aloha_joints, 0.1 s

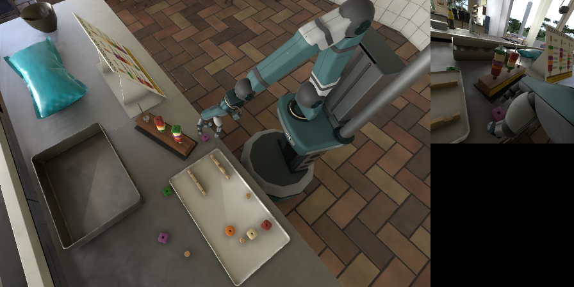R joints -3 -4 133 6 39, 521 61 52, 20 39 -90, 89 -45 0, 31, tips 15 15 124, 15 78 125, 6 44 74. Torso joints 504. Camera 583 477 810, -9 -43 -90, -97 23 -1
[-0.059, -0.064, 2.324, 0.113, 0.683, 0.32, 0.015, 0.015, 0.124, 0.015, 0.078, 0.125, 0.006, 0.044, 0.074, 0.504]

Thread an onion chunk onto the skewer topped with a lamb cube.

[-0.058, -0.055, 2.322, 0.105, 0.682, 0.32, 0.015, 0.015, 0.124, 0.016, 0.079, 0.126, 0.006, 0.044, 0.074, 0.504]
